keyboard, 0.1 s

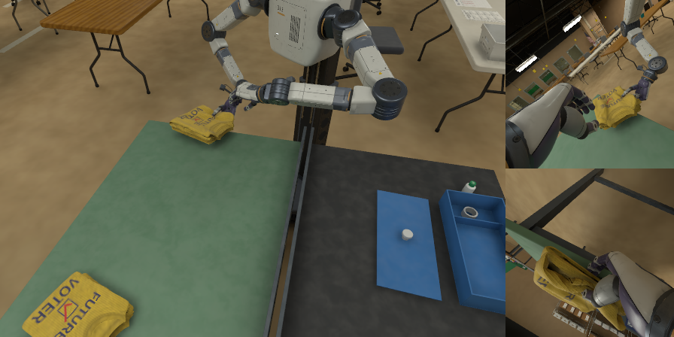R -188 933 1251, -54 -25 -81, -14 97 -21, 27, tips 15 32 123, 23 74 125, 6 73 124, -10 43 56, -22 42 51. L -41 708 1032, -33 91 27, 70 42 -57, 21, tips 15 -29 124, 21 -65 125, 4 -65 125, -13 -65 122, -28 -67 109. Camera 1769, 0 71 70, 100 0 0

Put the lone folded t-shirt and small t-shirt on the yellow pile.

R> r1 x15
